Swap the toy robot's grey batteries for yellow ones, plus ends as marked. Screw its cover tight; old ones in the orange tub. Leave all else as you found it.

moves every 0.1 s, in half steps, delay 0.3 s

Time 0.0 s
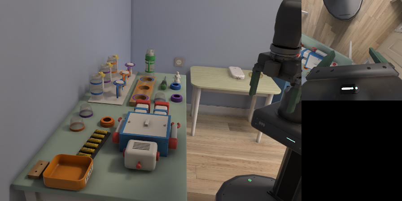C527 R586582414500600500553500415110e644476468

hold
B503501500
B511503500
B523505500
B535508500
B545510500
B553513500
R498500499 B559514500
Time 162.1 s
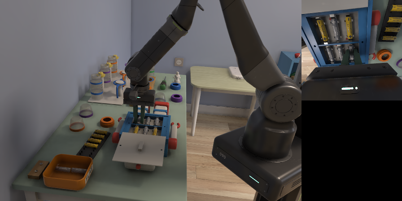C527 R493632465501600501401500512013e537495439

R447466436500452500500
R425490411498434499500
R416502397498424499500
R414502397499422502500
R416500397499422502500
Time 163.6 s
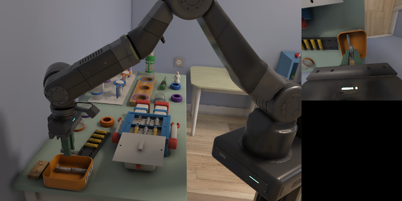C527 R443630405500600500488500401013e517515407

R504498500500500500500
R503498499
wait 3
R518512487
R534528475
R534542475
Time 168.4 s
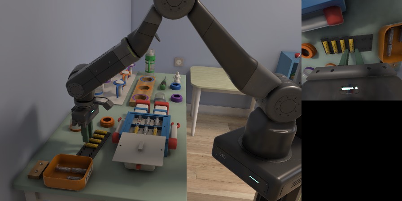C527 R450641442500600500476500403020e514517426

hold
hold
hold
R500498500500500500480
hold
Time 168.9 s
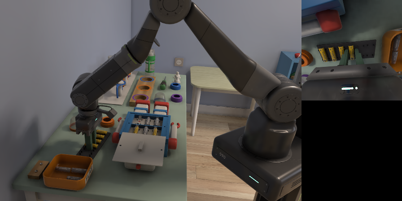C527 R452647442500600500476500403020e512519426

R503498499
hold
hold
hold
hold
hold
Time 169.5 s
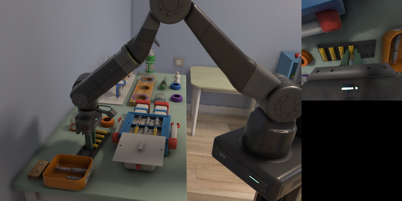C527 R452647442500600500476500403013e512519426

R502464501
R504428502499502502500
R519398507499516502500
R536394517500534500500
R560416531501558498500
R577450542501576498500
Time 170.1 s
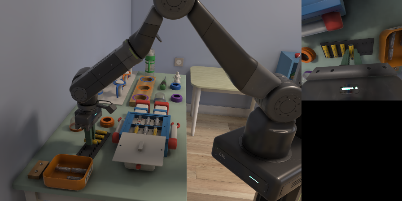C527 R452637442500600500475499403013e519511426

R586476547500584500500
R587488545500586500500
R589492546500586500500
R587494545501586498500
R583498543501582498500
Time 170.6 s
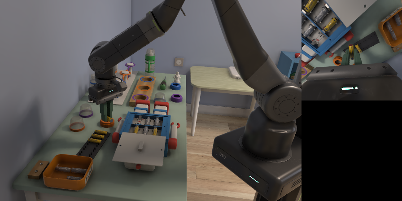C527 R470621452500600500423500436013e534497432

R574506541500574500500
R553524528500552500500
R531540514501528498500
R513532505501512498500
hold
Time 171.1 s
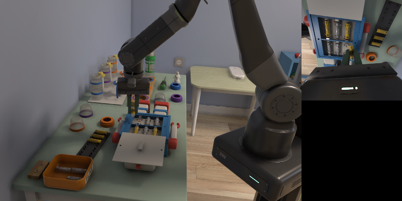C527 R491622463500600500400500503013e543491438

hold
hold
hold
hold
hold
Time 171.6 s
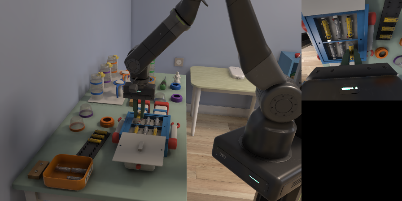C527 R493627465500600500401500512013e540493438

R503510499
R503520499501500503500
R501522498
R501518498
R501518498
R503520499
R503514499
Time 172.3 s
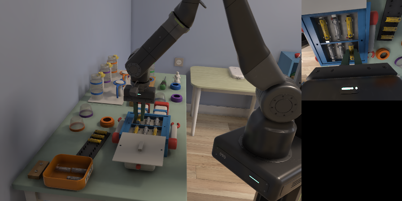C527 R493631465499600500401499512013e538495439

R503508499
hold
hold
R503504499501500498510
R501500498501500498508
hold
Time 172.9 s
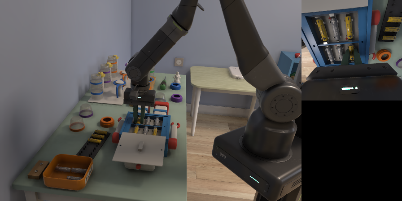C527 R493633465499600500401499512013e536496439

hold
hold
hold
R503498499
hold
